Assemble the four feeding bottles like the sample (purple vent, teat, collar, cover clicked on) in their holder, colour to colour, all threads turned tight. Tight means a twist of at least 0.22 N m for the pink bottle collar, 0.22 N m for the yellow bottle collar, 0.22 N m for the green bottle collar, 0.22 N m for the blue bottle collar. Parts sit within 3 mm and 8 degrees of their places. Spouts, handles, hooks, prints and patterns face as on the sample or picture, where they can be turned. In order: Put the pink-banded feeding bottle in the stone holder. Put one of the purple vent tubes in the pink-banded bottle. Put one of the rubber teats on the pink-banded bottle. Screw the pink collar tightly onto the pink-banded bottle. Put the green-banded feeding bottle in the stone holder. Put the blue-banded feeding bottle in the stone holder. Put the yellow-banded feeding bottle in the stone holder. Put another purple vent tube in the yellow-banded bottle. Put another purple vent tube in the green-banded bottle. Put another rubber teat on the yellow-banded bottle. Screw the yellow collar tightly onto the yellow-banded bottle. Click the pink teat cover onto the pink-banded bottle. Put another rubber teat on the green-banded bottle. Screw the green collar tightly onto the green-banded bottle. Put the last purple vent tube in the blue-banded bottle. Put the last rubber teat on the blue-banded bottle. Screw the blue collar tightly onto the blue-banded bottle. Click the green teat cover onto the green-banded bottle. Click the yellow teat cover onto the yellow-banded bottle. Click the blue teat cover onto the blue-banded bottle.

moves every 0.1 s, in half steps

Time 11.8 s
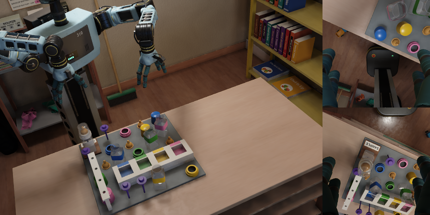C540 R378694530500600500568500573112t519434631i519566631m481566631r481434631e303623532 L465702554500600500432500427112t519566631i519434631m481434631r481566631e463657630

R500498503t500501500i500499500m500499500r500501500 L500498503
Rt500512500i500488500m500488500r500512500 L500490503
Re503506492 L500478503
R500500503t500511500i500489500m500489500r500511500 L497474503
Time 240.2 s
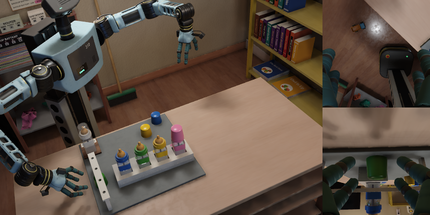C540 R387754455565571528462498592057t519463631i519537631m481536631r481463631e304681490 L508707601500600500454500411112t519566631i519434631m481434631r481566631e467669663

R555528529500498500500
R556528530
R547524525
R536518519
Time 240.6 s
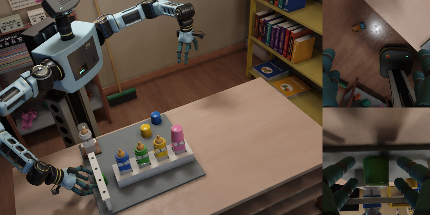C540 R396759459564571529461498592057t519463631i519537631m481536631r481463631e309683487 L509707601500600500454500411112t519566631i519434631m481434631r481566631e467669663

R522510513
R511504509500502500500
R504502504
R500500503
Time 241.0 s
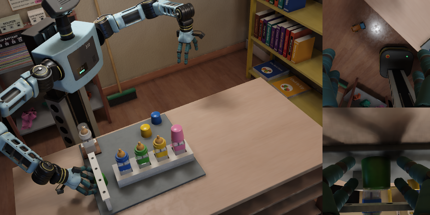C540 R398760460564571529461498592057t519463631i519537631m481536631r481463631e310683486 L508707601500600500454500411112t519566631i519434631m481434631r481566631e467669663

hold
Rt500506500i500494500m500494500r500506500
Rt500512500i500488500m500488500r500512500
Rt500506500i500495500m500495500r500505500
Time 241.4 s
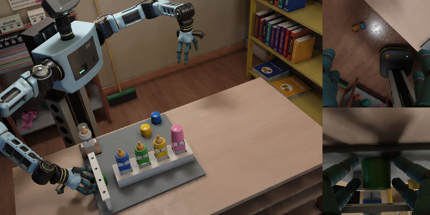C540 R398760460564571528462498592044t519471631i519530631m481530631r481470631e310683486 L508707601500600500454500411112t519566631i519434631m481434631r481566631e467669663

Rt500505500i500492499m500492499r500508499
Rt500510498i500484496m500483496r500517496
Rt500516496i500474492m500474492r500526492
Rt500515495i500477492m500474491r500526491
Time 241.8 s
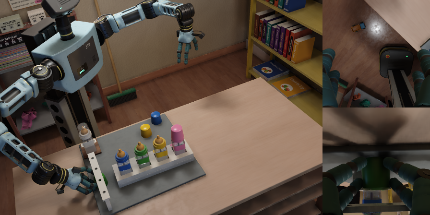C540 R398760460564571528462498592014t519483628i519513627m481527631r481473631e310683486 L508707601500600500454500411112t519566631i519434631m481434631r481566631e467669663

Rt500508497i500487495
Rt500491503i500515505m500497500r500503500
Rt500488505r500504501
hold
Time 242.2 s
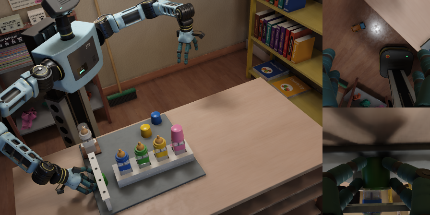C540 R398760460564571528462498592025t519478630i519519629m481528631r481472632e310683486 L508707601500600500454500411112t519566631i519434631m481434631r481566631e467669663

Ri500509503m500495500r500506500
Rm500494500r500507499
Rm500493500r500508499
Rm500492499r500508498
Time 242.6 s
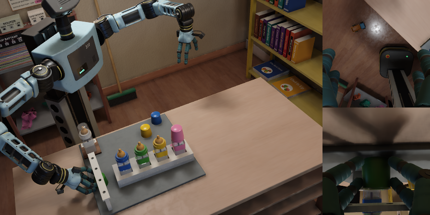C540 R398760460564571528462498592033t519476631i519524631m481528632r481472632e310683486 L508707601500600500454500411112t519566631i519434631m481434631r481566631e467669663

Rm500491499r500509498
R496498501m500490498
R476496492r500510498
R454490482m500489498
R433470474m500489497r500511497
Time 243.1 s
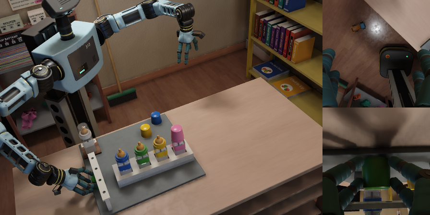C540 R394759458564571528462498592033t519476631i519524631m481528632r481473632e309683486 L509707601500600500454500411112t519566631i519434631m481434631r481566631e467669663

R425442470m500488497
R443400478m500487497r500512497
R471366488m500487497r500512497e460482533
R508348503m500487496r500513496e472484525
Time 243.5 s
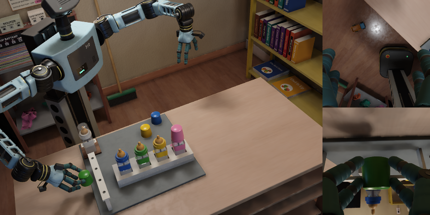C540 R386744454564571528462498592033t519476631i519525631m481527632r481473632e302680491 L508707601500600500454500411112t519566631i519434631m481434631r481566631e467669663

R542346516m500486496e490494509
R578364530r500514496
R607384538m500485496r500515496
R631408547
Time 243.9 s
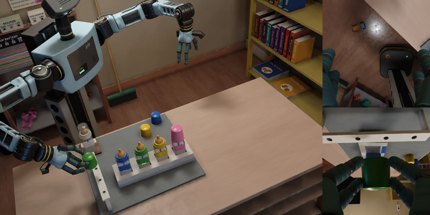C540 R398724458564572528462498592033t519476631i519524631m481527632r481473631e302679491 L508707601500600500454500411112t519566631i519434631m481434631r481566631e467669663

R643426552m500484496r500516496
R650438556m500484495r500516495
R653446557m500483495r500517495
R654454558
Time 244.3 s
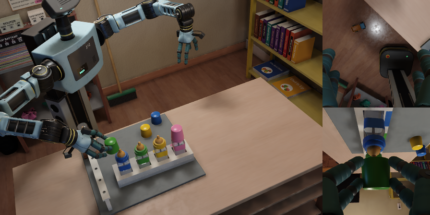C540 R422714466563572529461498592033t519476631i519524631m481527631r481473631e315681483 L509707601500600500454500411112t519566631i519434631m481434631r481566631e467669663

R650466556m500483495r500518495
R629492548m500482495
R598516538r500519495
R560522525m500481494
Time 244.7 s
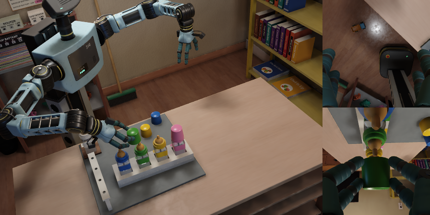C540 R442713473564571529461497592033t519476631i519524631m481527631r481473631e332685477 L509707601500600500454500411112t519566631i519434631m481434631r481566631e467669663

R529518514r500520494
Rm500480494
R501502501500500500500r500521494
R499500501
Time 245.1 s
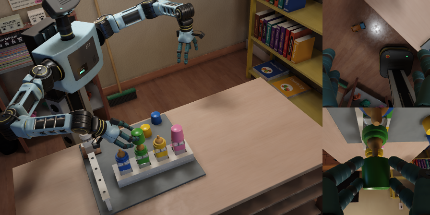C540 R444715474564571529462498592033t519476631i519524631m481527631r481473631e335686477 L508707601500600500454500411112t519566631i519434631m481434631r481566631e467669663

Rm500479494r500522494
Rm500479493
R497516503r500523493
R497544503m500478493
R497564503499500501500r500524493
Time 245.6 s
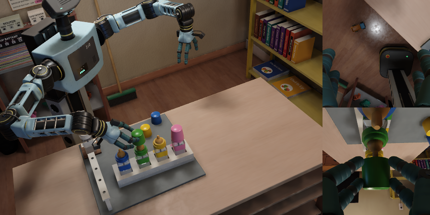C540 R444717474564571529461497592033t519476631i519524631m481527631r481473631e335686477 L509707601500600500454500411112t519566631i519434631m481434631r481566631e467669663

R499566501m500477493
R499554501m500477492r500524492
R499540501r500525492
R499526501m500476492
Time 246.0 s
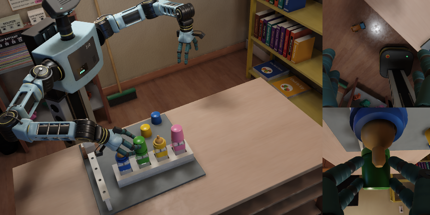C540 R444727474564572528461498592033t519476631i519524631m481527631r481473632e334688477 L509707601500600500454500411112t519566631i519434631m481434631r481566631e467669663

hold
Rm500475492r500526491
Rm500475491r500527491
Rm500474491
hold
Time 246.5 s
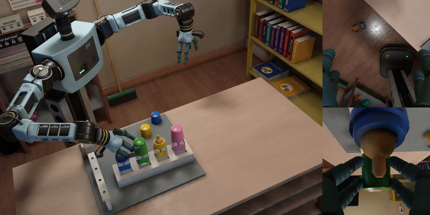C540 R444728474564572528461498592033t519476631i519525631m481527631r481473632e334688477 L508707601500600500454500411112t519566631i519434631m481434631r481566631e467669663

Rt500499500i500501500m500475491
Rt500487500i500513500m500486495r500515494
R499502501m500488495r500513495
R499500501m500490496r500511495
Rm500491497r500509497
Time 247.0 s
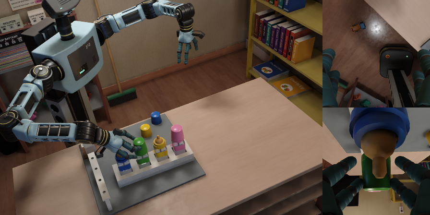C540 R444728474564572528461498592055t519464631i519535631m481528630r481473630e334688477 L509707601500600500454500411112t519566631i519434631m481434631r481566631e467669663

R497496503m500493498r500507498
Rm500494498r500506498
Rm500496499r500504499
R499496501m500498499r500502499
Rm500499500r500501500
R500496503m500501500r500499500
Rm500502500r500497500
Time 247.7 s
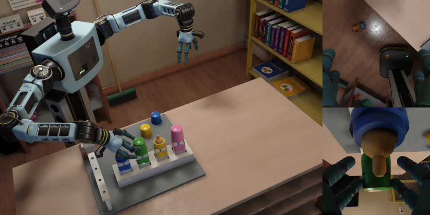C540 R444728474563572528461498592058t519463631i519537631m481529630r481471630e334688477 L509707601500600500454500411112t519566631i519434631m481434631r481566631e467669663

Rm500503501r500496501
Rm500505501r500494501
Rm500506501r500494501
Rm500505501r500495501
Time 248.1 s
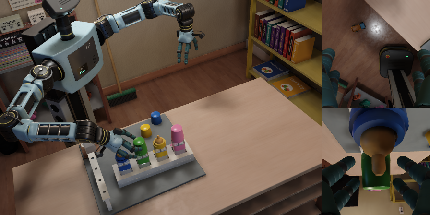C540 R444728474564572528461498592058t519463631i519537631m481534631r481466631e334688477 L509707601500600500454500411112t519566631i519434631m481434631r481566631e467669663

R499480501500500503500m500504500
R498452504498500507500t500501500i500499500m500499500r500501500
R501418516494500514500t500505500i500495500m500495500r500505500
R504394537489500523500m500495500e544472493
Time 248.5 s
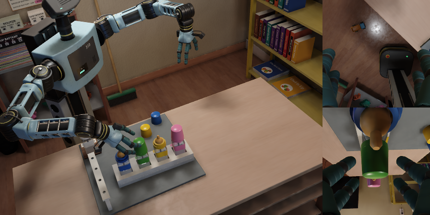C540 R444720475560575527461497592054t519465631i519535631m481534631r481466631e335687476 L508707601500600500454500411112t519566631i519434631m481434631r481566631e467669663

R508408568487500530500t500505500i500495500e560470492
R511448603484500536500t500505499i500492499m500492499r500508499
R514498627482500537500t500501500i500498500m500498500r500502500
R515536637482500537500m500501500r500499500
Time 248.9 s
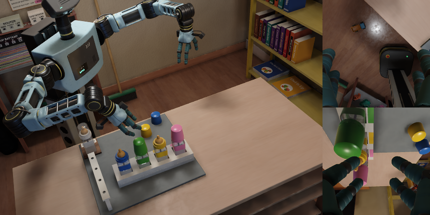C540 R446713490545587521462498592044t519469631i519530631m481529631r481471631e345683475 L509707601500600500454500411112t519566631i519434631m481434631r481566631e467669663

R515560637482500537500i500502500m500503500r500497500
R514572635482500537500e607500512
R514578635482500537500m500501500
R514584632482500537500
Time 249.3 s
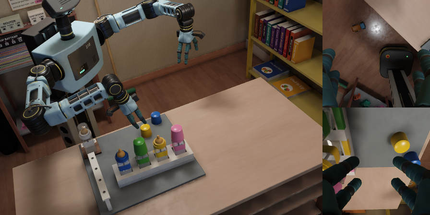C540 R448725511526596512463499593046t519469631i519531631m481531631r481469631e361684477 L509707601500600500454500411112t519566631i519434631m481434631r481566631e467669663

R513592623484500536500
R511602611484500536500
R508602587485500532500
R505598560487498528500
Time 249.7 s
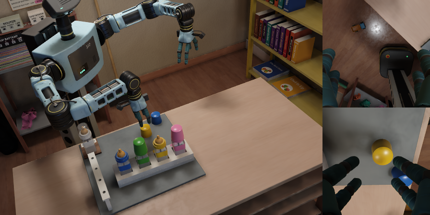C540 R450741527507600503463500593047t519469631i519531631m481531631r481469631e379686484 L509707601500600500454500411112t519566631i519434631m481434631r481566631e467669663

R501574534490498519500
R498544515
R495520507498500504500
hold
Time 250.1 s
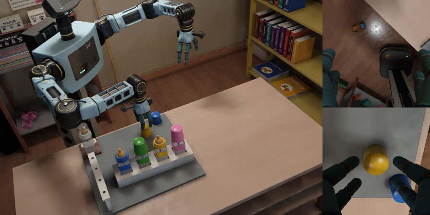C540 R450748530500600500462500593047t519469631i519531631m481531631r481469631e386690488 L509707601500600500454500411112t519566631i519434631m481434631r481566631e467669663

hold
hold
R500502500500500500500
R499524499
R499548499t500505500i500495500m500495500r500505500
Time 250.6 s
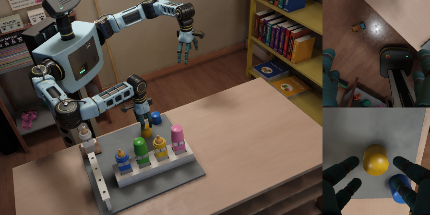C540 R450749530500600500462500593047t519469631i519531631m481531631r481469631e386690488 L509707601500600500454500411112t519566631i519434631m481434631r481566631e467669663

R499558499
R497552500t500505500i500495500r500505500
R497534500t500505500i500495500m500495500r500505500
R497518500t500505500i500495500m500495500r500505500
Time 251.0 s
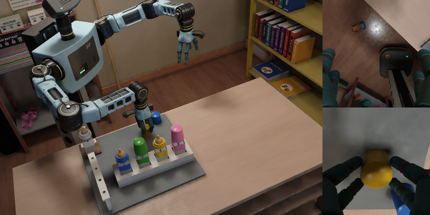C540 R450757530499600500462500593036t519474631i519526631m481527631r481474631e386694489 L509707601500600500454500411112t519566631i519434631m481434631r481566631e467669663

Rt500505500i500495500m500495500r500505500
Rt499500500i500499500m500500501r500505500
Rt500509497i500487496m500488496r500512496
Rt500517493i500474490m500475490r500525490
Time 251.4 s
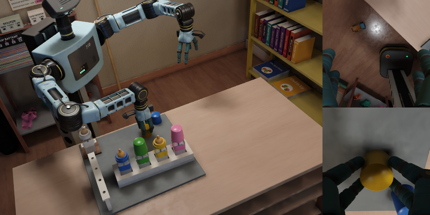C540 R450758530500600500462500593031t519477631i519524631m481524631r481477631e386694489 L509707602500600500454500411112t519566631i519434631m481434631r481566631e467669663

Rt500524490i500465483m500464483r500534483
Rt500517494i500474489m500474489r500525489
Rt499514495i500476491m500477491r500522491
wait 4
R499474496
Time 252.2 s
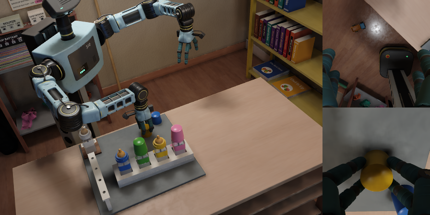C540 R450758530500600500462500593027t519479630i519522630m481522630r481479630e386694489 L509707601500600500454500411112t519566631i519434631m481434631r481566631e467669663

R499448490
R507416475
R515394457
R525384435
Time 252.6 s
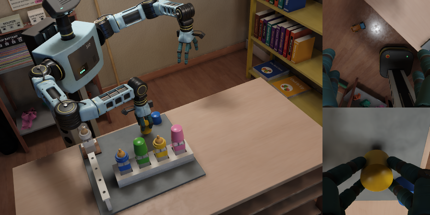C540 R451748527500600500462500593027t519479630i519522630m481522630r481479630e385690488 L509707601500600500454500411112t519566631i519434631m481434631r481566631e467669663

R532382415t500517495i500473489m500474489r500526489
R537386400t500519493i500470486m500471486r500529486
R541392390t500521492i500467484m500468484r500532484
R543396386
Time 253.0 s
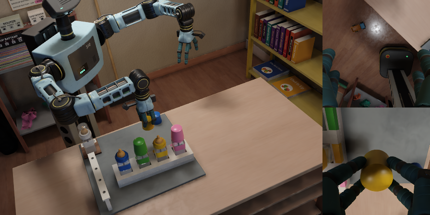C540 R457730512500600500462499593026t519479630i519522630m481522630r481479630e385682487 L509707601500600500454500411112t519566631i519434631m481434631r481566631e467669663

R546398384
R546404381
R545416382
R537448397
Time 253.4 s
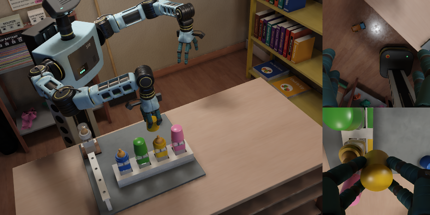C540 R465715494499600501462499593026t519480630i519522630m481521630r481479630e390675492 L509707601500600500454500411112t519566631i519434631m481434631r481566631e467669664

R529482418
R517502447
hold
hold
